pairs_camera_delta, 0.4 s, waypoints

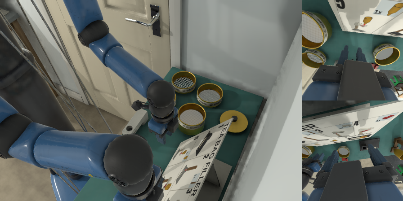R -15 228 557, 9 62 78, -50 70 -51, 94. L 46 120 849, 9 62 78, -57 67 -47, 28. Base. Camera 826, -9 -62 -78

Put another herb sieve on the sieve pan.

R: position x=+0 y=+0 z=+0 | L: position x=-86 y=+75 z=-21 rotation rx=-0.2 ry=-0.2 rz=+0.2 | base forward=+0 left=+0 turn_left=+0.0
